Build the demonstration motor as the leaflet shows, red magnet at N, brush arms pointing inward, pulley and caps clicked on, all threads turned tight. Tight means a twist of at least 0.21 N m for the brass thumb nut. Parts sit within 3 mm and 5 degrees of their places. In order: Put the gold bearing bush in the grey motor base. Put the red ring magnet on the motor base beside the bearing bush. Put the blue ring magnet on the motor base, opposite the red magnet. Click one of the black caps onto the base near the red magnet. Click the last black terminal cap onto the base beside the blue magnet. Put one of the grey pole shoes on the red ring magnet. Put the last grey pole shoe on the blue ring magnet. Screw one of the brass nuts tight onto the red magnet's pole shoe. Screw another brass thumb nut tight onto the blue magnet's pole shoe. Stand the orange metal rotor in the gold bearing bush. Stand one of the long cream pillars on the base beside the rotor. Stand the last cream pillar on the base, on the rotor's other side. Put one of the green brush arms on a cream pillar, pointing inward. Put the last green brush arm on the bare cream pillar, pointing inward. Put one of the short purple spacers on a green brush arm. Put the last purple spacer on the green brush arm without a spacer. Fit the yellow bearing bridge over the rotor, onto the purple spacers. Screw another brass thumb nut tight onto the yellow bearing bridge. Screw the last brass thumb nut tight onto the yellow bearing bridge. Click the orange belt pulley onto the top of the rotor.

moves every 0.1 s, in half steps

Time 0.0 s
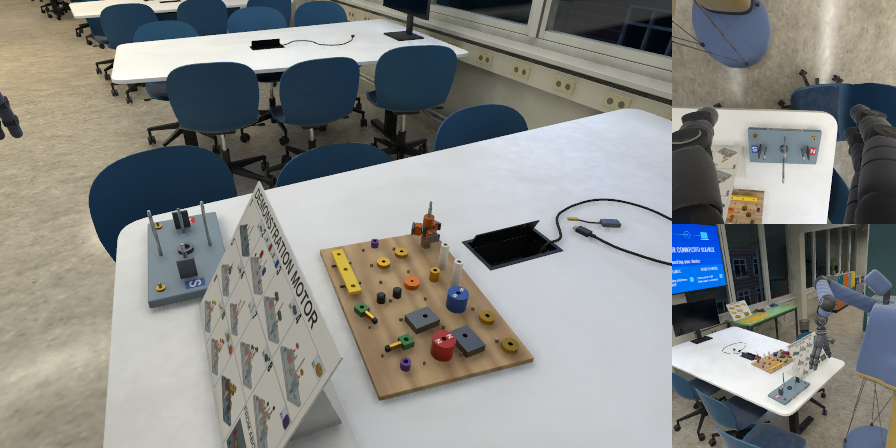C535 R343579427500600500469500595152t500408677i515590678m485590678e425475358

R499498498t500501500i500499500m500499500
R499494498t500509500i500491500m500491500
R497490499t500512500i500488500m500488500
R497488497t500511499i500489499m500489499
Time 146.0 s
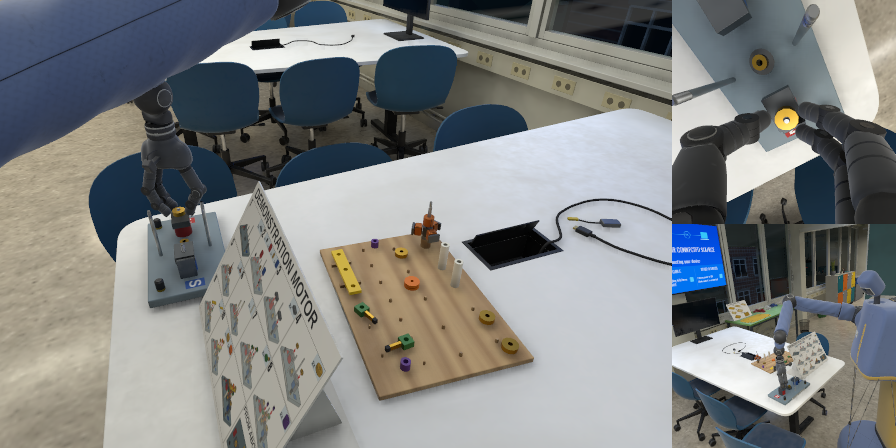C535 R401636470499600500401499513030t500473677i515526678m485526678e472506401

R496498502501402497500e483470506
R496498502501402497500
R496498502500402500500e480468505
R496498502500402500500
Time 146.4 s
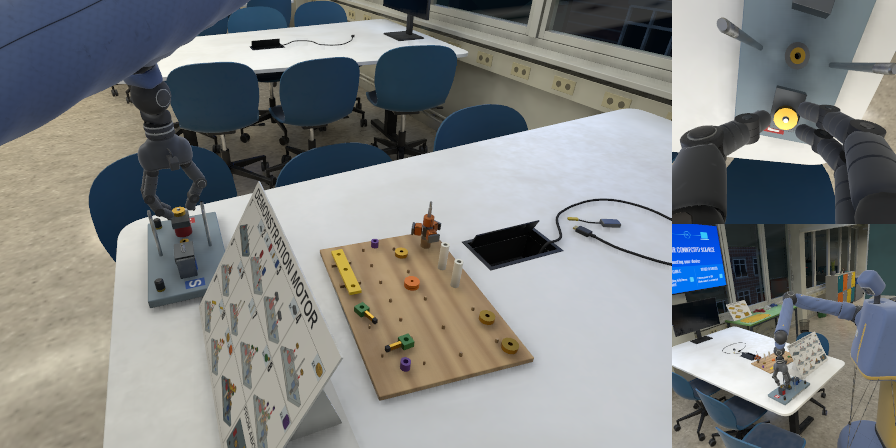C535 R400636470500600500417500445030t500473677i515526678m485526678e469500402

R496496502500402500500
R496496500500402500500e476468505
R496496500502402499500
R496498500501402497500
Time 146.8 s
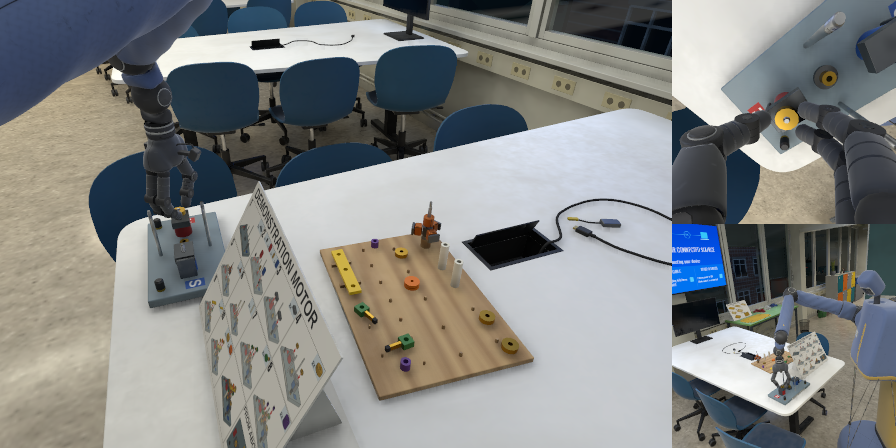C535 R400636470499600500474500403030t500473677i515526678m485526678e464492402

R495498498499402498500
R494498501500402500500e471468504
R496498500500402500500
R497498497500402500500
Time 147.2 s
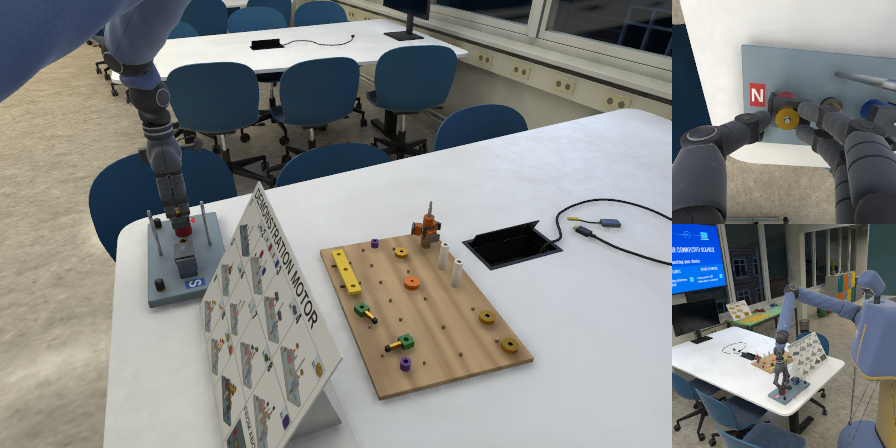C535 R399637470500600500543500410030t500473677i515526678m485526678e457485403

R497500497500402500500t500503500i500498501m500496500
R498502496502416499500t500505500i500490501m500495500e501502502
R498500496502434499500t500505500m500495500e530536499
R498500496500462500500t500505500i500498500m500499500e534540498
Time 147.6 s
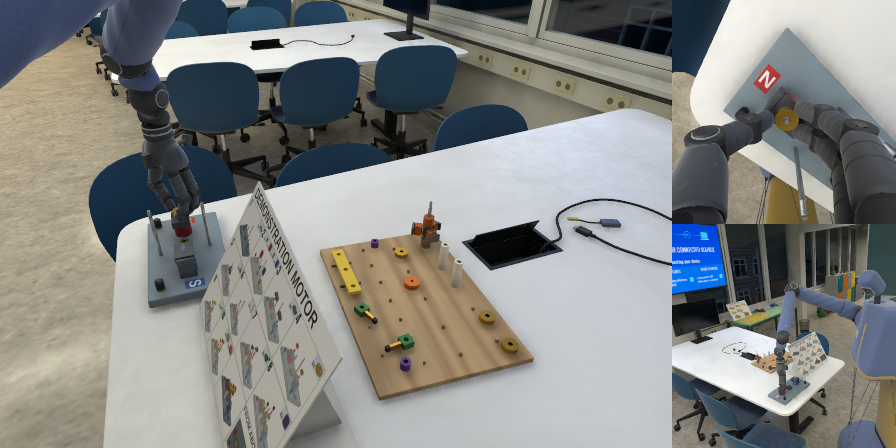C535 R399637470500600500587500451022t500477677i515521679m485522678e457484403

Rt500501500i500497499m500499500
R496500500t500509497i500490497m500493498
R496500500500500500500t500519492i500482494m500485495
Rt500527487i500476490m500479491
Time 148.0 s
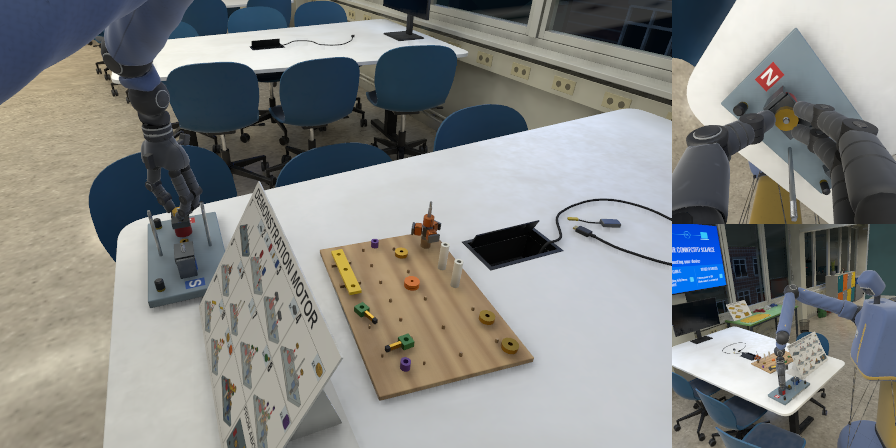C535 R399637470500600500590500457019t500479676i515520679m485520678e459486403

Ri500476490m500480492
R497498499500504500500i500476490
R497498499500524500500
R497498499500550500500
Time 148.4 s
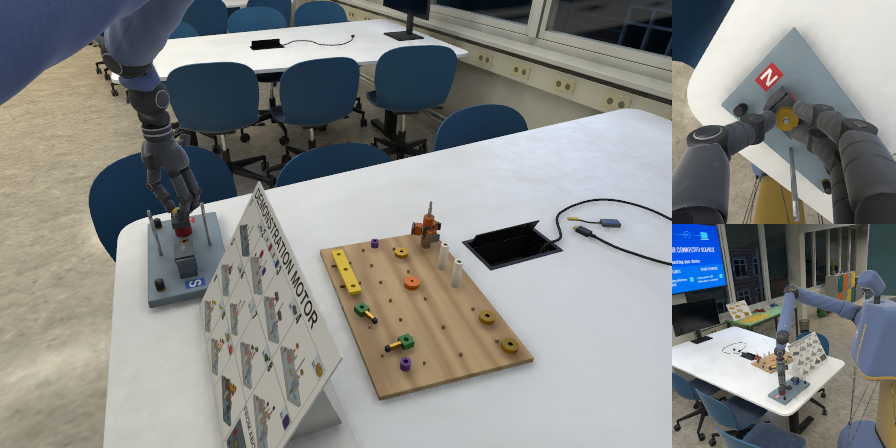C535 R399637470500600500587500451017t500480676i515520678m485518677e459487403

R497498499500564500500
R497498499500568500500t500522490i500479492m500484494
R497498497500566500500t500524489i500478491m500482493
R495498498500568500500e514528502
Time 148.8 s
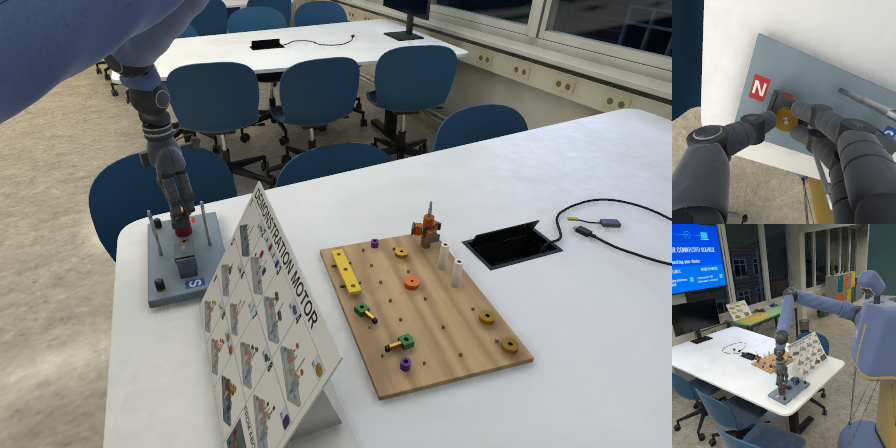C535 R400637470500600500555500417015t500480675i515518678m485518677e463493403

R495498498500568500500i500479491
R495498498501566502500
R495498498499542503500
R495498498498518501500
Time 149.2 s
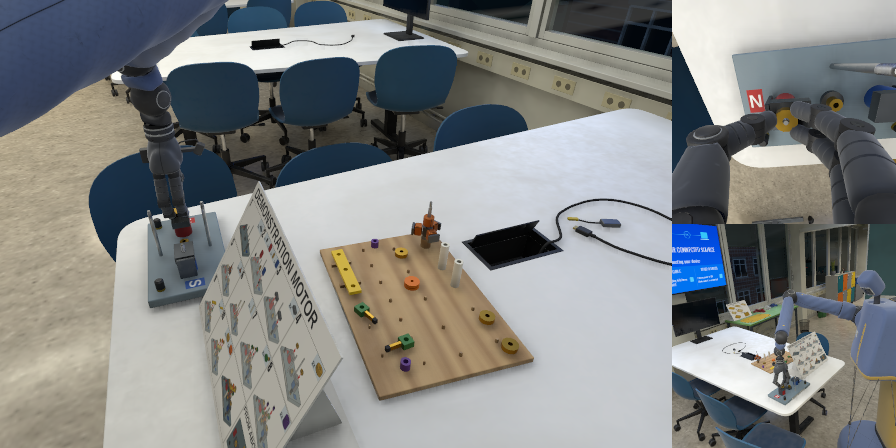C535 R400637470499600500517500401015t500480675i515517678m485518677e467497402

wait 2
R492498497t500520492i500484494m500484494
Rt500508497i500494498m500494498
Rt500499500i500501500m500501500
Rt500498500i500502500m500502500
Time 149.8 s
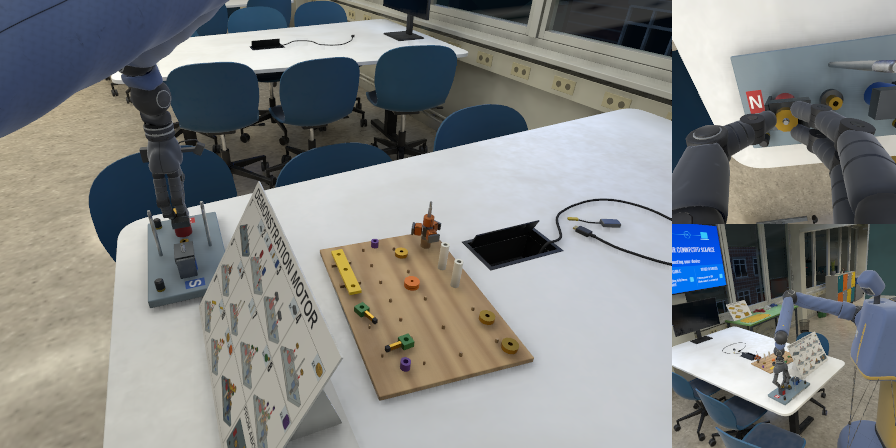C535 R400637470500600500515500401017t500479676i515518678m485520678e467497402

Rt500497500i500503500m500503500
Rt500497500i500503500m500504500
Rt500495500i500507499m500505500
Ri500507499
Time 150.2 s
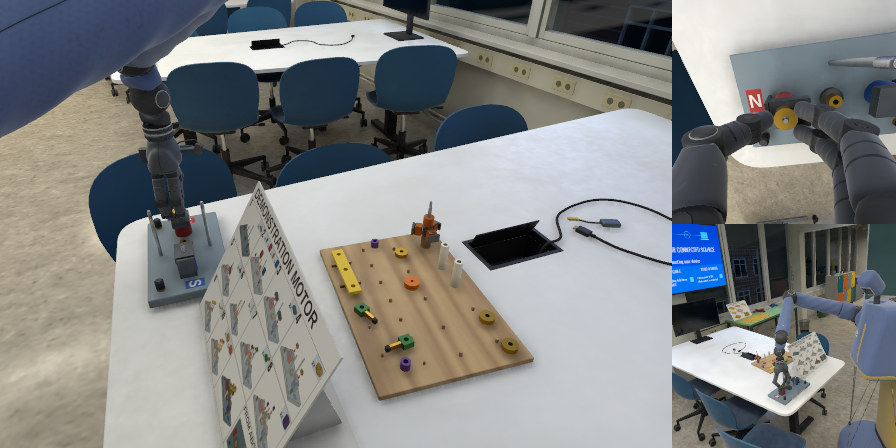C535 R400637470500600500515500401025t500475676i515522678m485524678e466497403

Rt500498501i500507500
Ri500502500
Ri500499500
Ri500498500
hold
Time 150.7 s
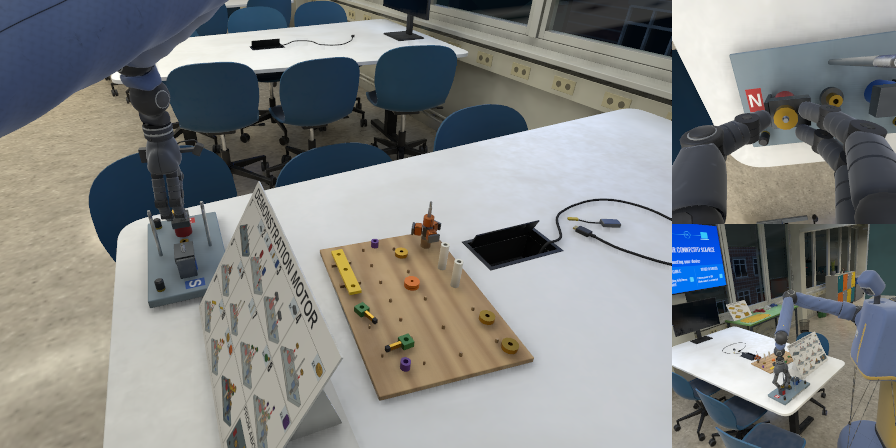C535 R399637470499600500515500401031t500473677i515526678m485526678e466497403

hold
R498494501500470500500e490488502
R500492500500440500500
R498494501502424499500
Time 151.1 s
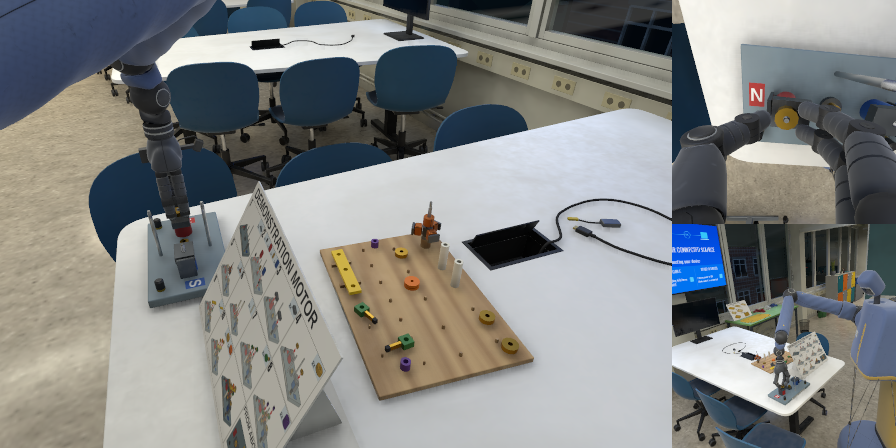C535 R400637470499600500541500409030t500473677i515526678m485526678e465494402

R497500497502426499500t500504500i500497500m500496500
R495500498500436500500t500505500i500490500m500490500e480480505
R498502496499452498500t500505500m500496500
R497500499500472500500t500505500i500500501m500495500
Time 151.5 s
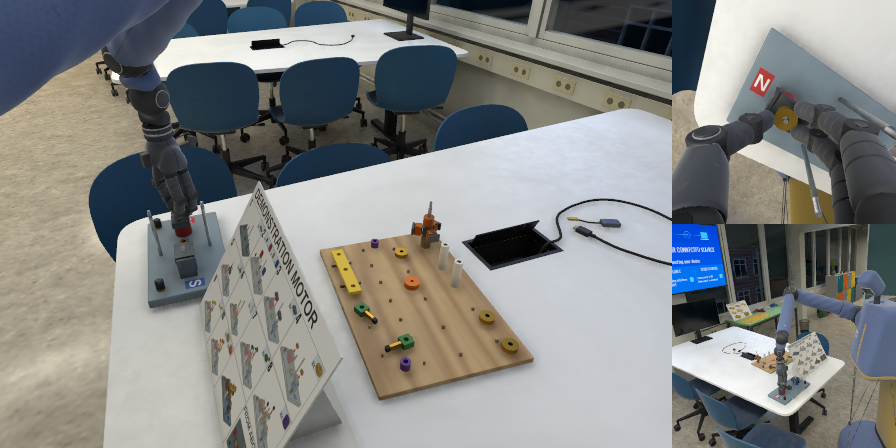C535 R400637470500600500575500434020t500477677i515521678m485520678e461490403

R497498499t500501500i500499500m500499500
Rt500510496i500492497m500492498
Rt500519492i500484494m500486495
Rt500519492
Ri500485495m500487495
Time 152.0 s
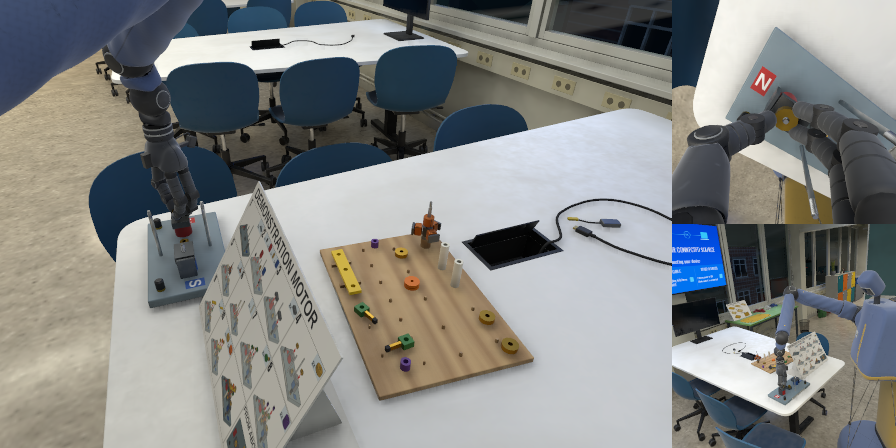C535 R400637470499600500576500435016t500480676i515519678m485517678e461489403

R497498499500504500500
R497496499500522500500
R497496499500542500500t500519492i500484495m500486495
R497498499500550500500t500522490i500482493m500483493
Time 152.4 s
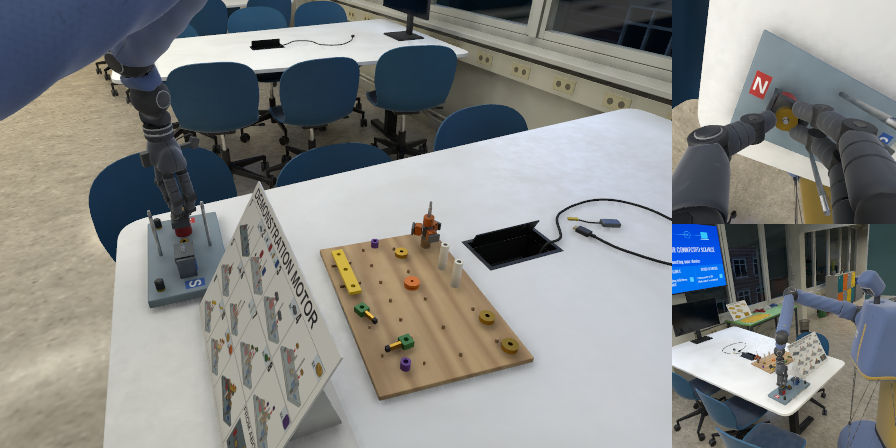C535 R400637470499600500563500422016t500479676i515519678m485517678e463491403

R497498499500550500500t500525488i500481492m500481492
R497498499500534500500t500526488i500480492m500480492
hold
hold
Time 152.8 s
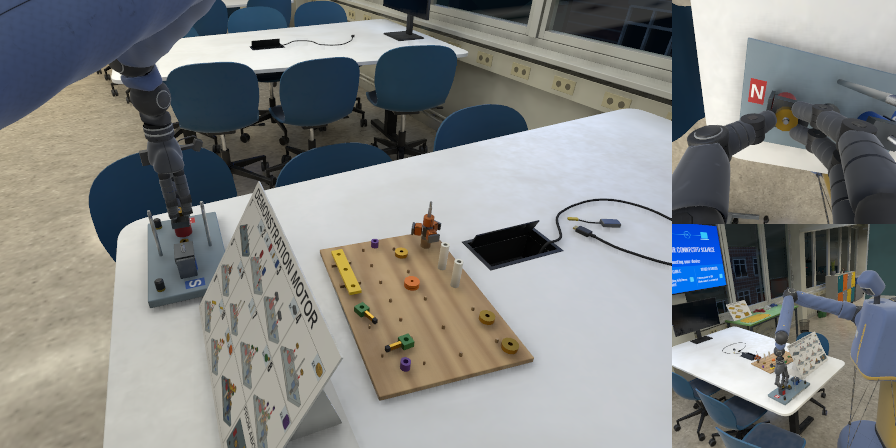C535 R400637470499600500548500412016t500480676i515518678m485518678e465494403

R495496498500524500500e503506501
R496496500500546500500
R496498500500556500500
R496498500500552500500
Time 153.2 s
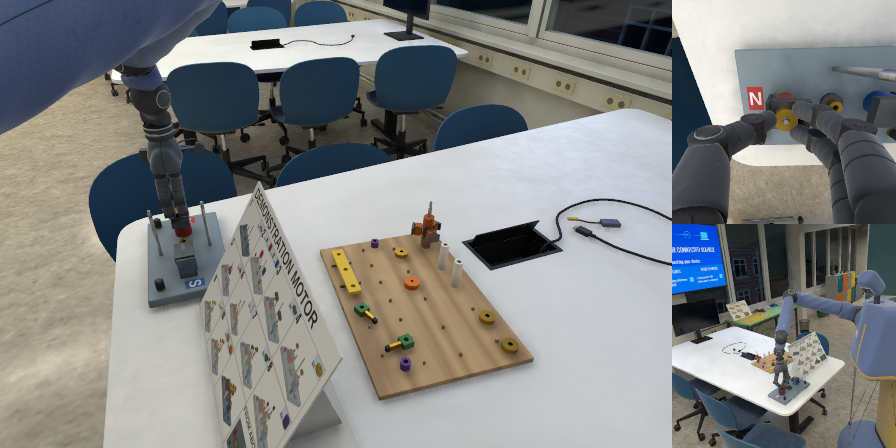C535 R400637470499600500520500402016t500480676i515519678m485518678e466496402

R495498498500534500500
R495498498500516500500
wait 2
Rt500520491i500485494m500484493
Rt500507497i500495498m500494498
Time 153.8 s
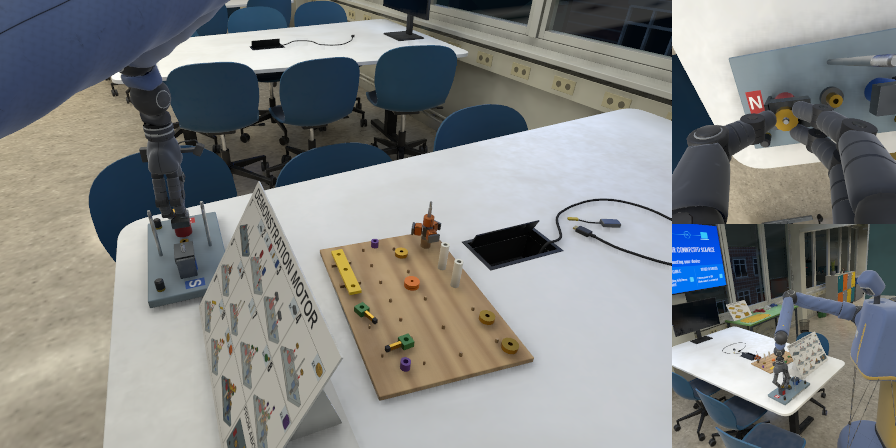C535 R400637470500600500512500401017t500479676i515519678m485519678e467498402

Rt500499500i500501500m500501500
Rt500498500i500502500m500502500
Rt500497500i500502500m500503500
R497498499t500497500i500503500m500504500
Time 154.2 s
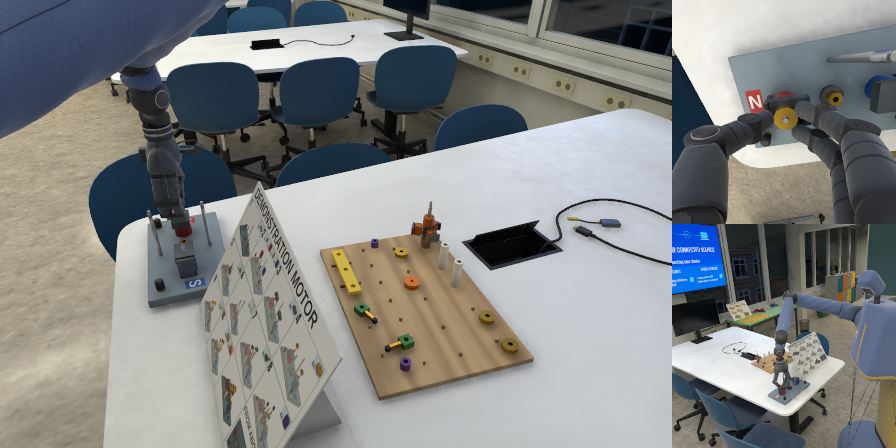C535 R399637470500600500510500401023t500476676i515522678m485521678e467498403

Rt500494500i500506500m500506500
Rt500496500i500506500m500505500
Rt500498500i500505500
Ri500504500
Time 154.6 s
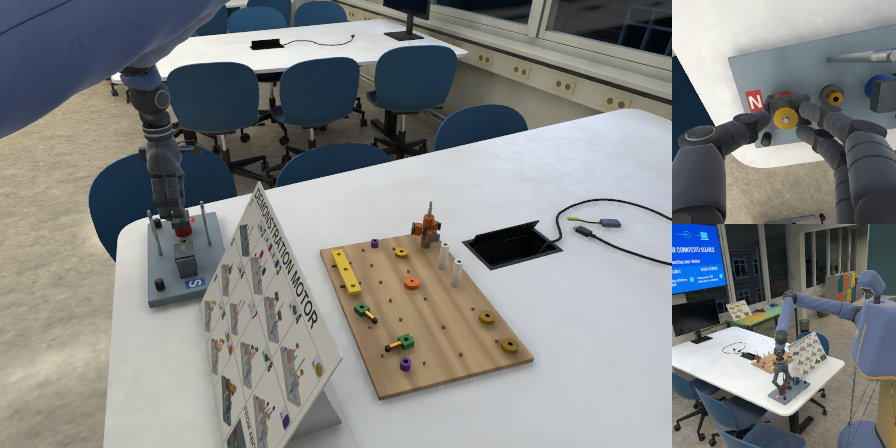C535 R399637470499600500510500400033t500471677i515528678m485526678e467498402

R497494499
R497480499i500501500
R499460498i500498500
R502438499
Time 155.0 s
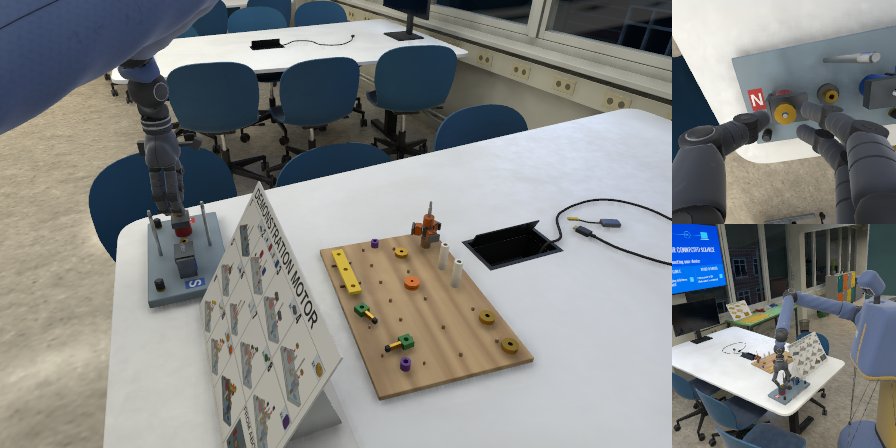C535 R400632470499600500510500400034t500471677i515529678m485527678e467495401

R510426498e503454477
R539426493i500499500
R570438485
R595456481498502501500
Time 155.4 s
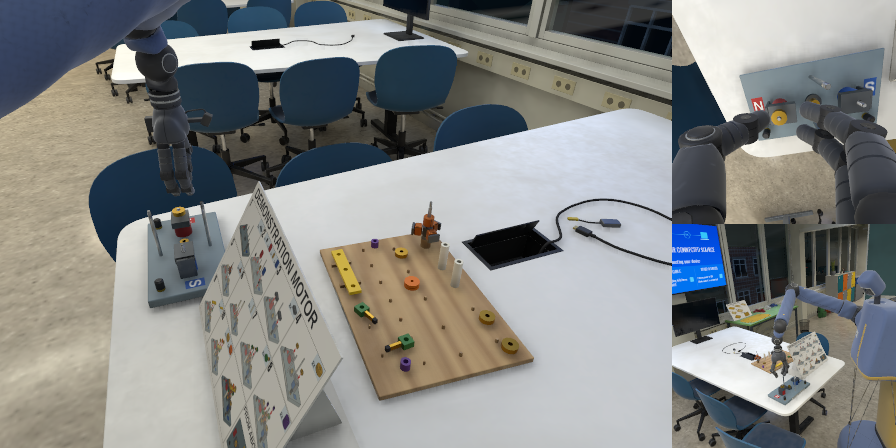C535 R410618468499600500510500400033t500471677i515528678m485527678e472486393

R604474477e553486443
R606486473497502499500e552490441
R605492469499502498500t500498500i500502500m500502500e552496441
R604496468499502498500e552504441
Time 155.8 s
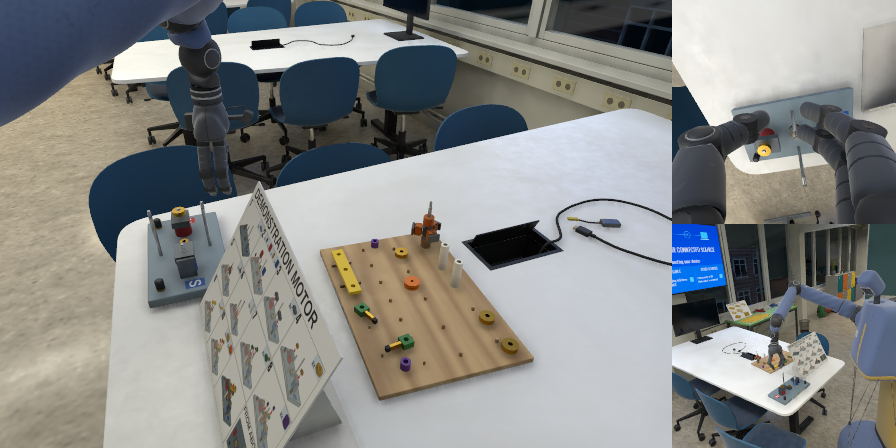C535 R433616462499600499508500400035t500471677i515528678m485528678e483483379

R605498465i500501500m500502500e549504440
R602502464e546506442
R601504462499502498500e544508442
R603504461e546516442
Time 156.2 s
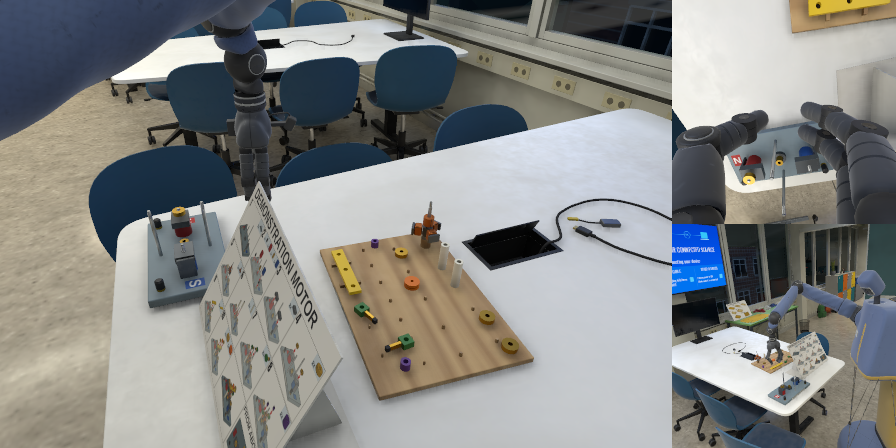C535 R455617454499600499507499400037t500470677i515529678m485529678e494484366

R601506460e557540437
R601510456499502498500e556544435
R600512454
R599510452
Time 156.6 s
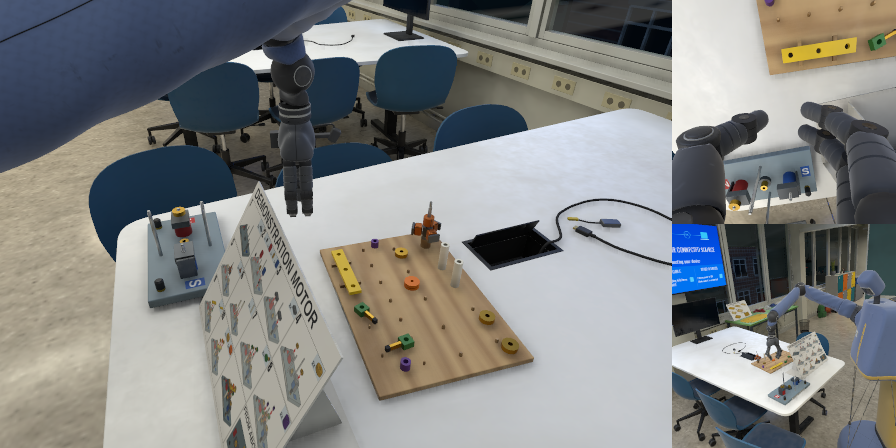C535 R477619445499600499506499400037t500470677i515529678m485529678e505490351

R596510451499502498500
R596512449e528516445
R596514449e531530444
R597514447e537546437
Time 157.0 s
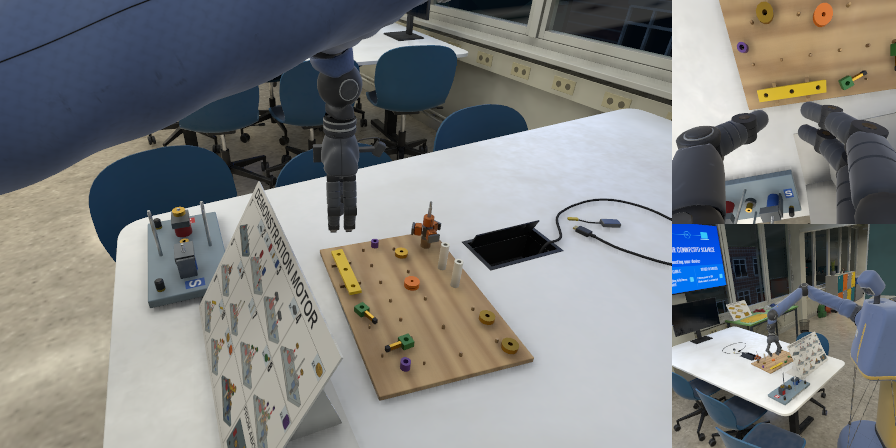C535 R498623435499600499505499400037t500470677i515529678m485529678e511494338

R594516446499502498500
R595514443
R590512443
R590514441497502499500
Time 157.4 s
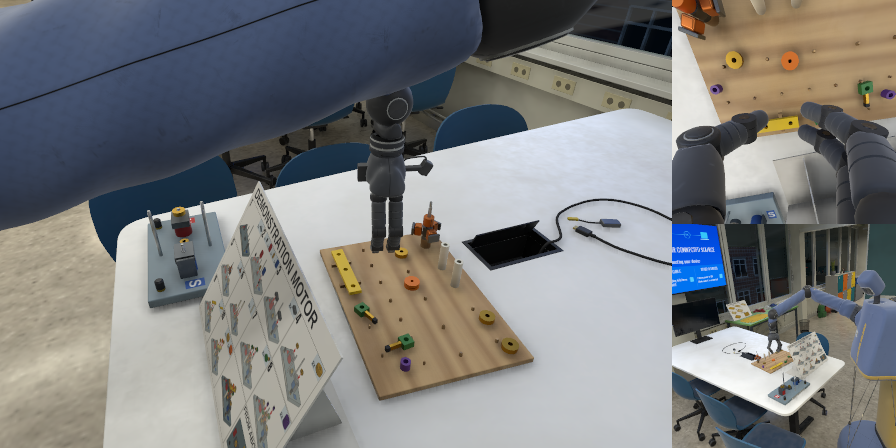C535 R518626423499600498505498400037t500470677i515529678m485529678e517500324

R590516441e514518454
R591518439e512516455
R589520435e516532449
R586518434499502498500e519548445
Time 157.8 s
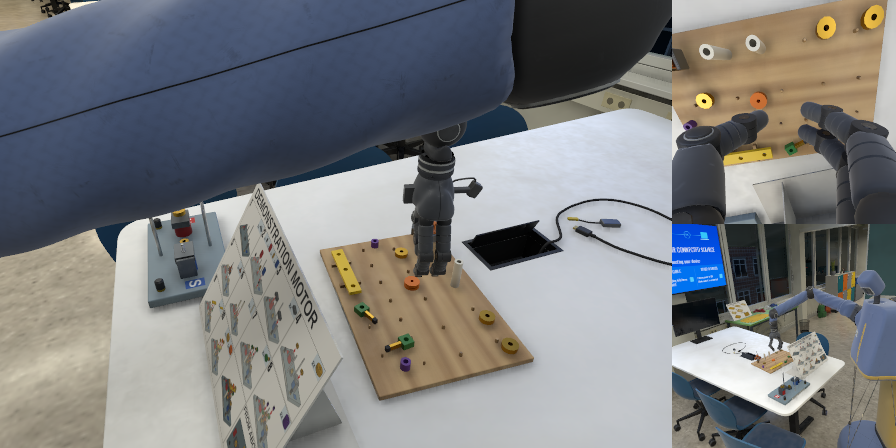C535 R537631410499600497504497400037t500470677i515529678m485529678e520504313

R585520432
R584520433499502498500
R583522431
R578522431499502498500
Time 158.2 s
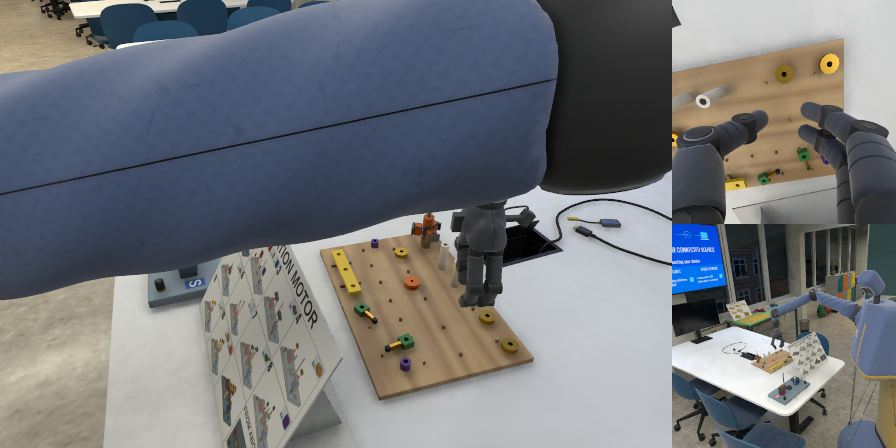C535 R555636396499600497503497400037t500470677i515529678m485529678e523512302

R575524433
R566524437499502498500e507540468
R554522445
R536522459
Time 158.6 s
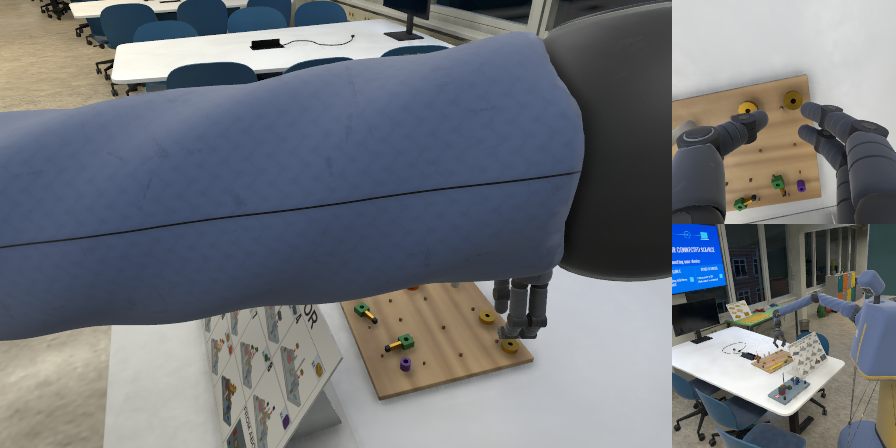C535 R568642383499600497501497400037t500470677i515529678m485529678e524518294

R521518475
R508510488
hold
hold
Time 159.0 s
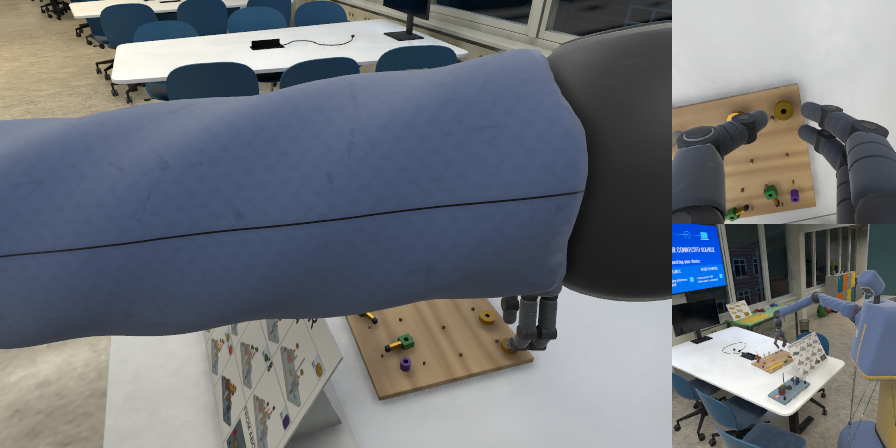C535 R570644381499600497501497400037t500470677i515529678m485529678e524519293

hold
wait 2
R498496501
R498494501
hold
